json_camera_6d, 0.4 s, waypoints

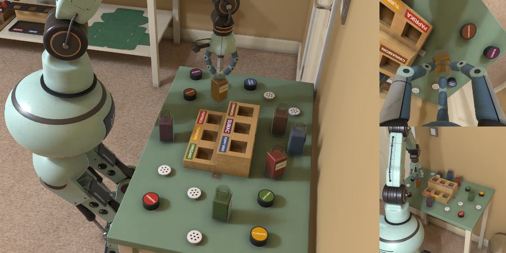R 98 -172 1416, 0 74 67, 10 -67 74, 31, tips 0 -24 146, 21 12 146, -19 11 146. Base. Camera 954, 0 -74 -67
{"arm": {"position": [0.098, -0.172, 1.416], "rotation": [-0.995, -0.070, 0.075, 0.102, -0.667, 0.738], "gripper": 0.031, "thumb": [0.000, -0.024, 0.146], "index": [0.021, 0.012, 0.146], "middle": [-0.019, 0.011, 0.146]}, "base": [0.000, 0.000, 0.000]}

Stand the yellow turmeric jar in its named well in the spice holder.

{"arm": {"position": [0.086, -0.151, 1.354], "rotation": [-0.650, -0.512, 0.562, 0.760, -0.430, 0.487], "gripper": 0.016, "thumb": [0.000, -0.009, 0.140], "index": [0.001, 0.000, 0.136], "middle": [-0.001, 0.001, 0.136]}, "base": [0.000, 0.000, 0.000]}
